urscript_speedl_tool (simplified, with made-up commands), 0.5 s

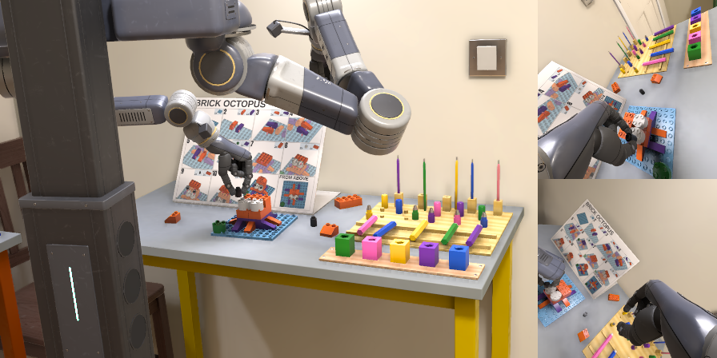R 98 288 1614, 0 100 0, 11 0 99, 9, tips 15 30 124, 15 64 126, 6 43 74, -10 40 66, -22 40 59. L -108 498 1681, 0 100 0, -95 0 -32, 3, tips 16 -33 124, 16 -59 126, 7 -45 63, -10 -43 56, -22 -42 51. Base. Camera 600, -2 27 96, 100 7 0

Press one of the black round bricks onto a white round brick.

right: speedl(in_tool([0.000, 0.000, 0.000, 0.00, 0.00, 0.00]), a=5)
right: rq_move(233)
right: set_thumb([0.000, 0.000, 0.000])
right: set_index([0.000, 0.000, 0.000])
right: set_middle([0.000, 0.000, 0.000])
right: set_ring([0.000, 0.000, 0.000])
right: set_little([0.000, 0.000, 0.000])
left: speedl(in_tool([0.003, -0.001, 0.014, -0.01, 0.00, -0.10]), a=5)
left: rq_move(255)
left: set_thumb([0.000, 0.000, 0.000])
left: set_index([0.000, 0.000, 0.000])
left: set_middle([0.000, 0.000, 0.000])
left: set_ring([0.000, 0.000, 0.000])
left: set_little([0.000, 0.000, 0.000])
set_base([0.000, 0.000, 0.000])
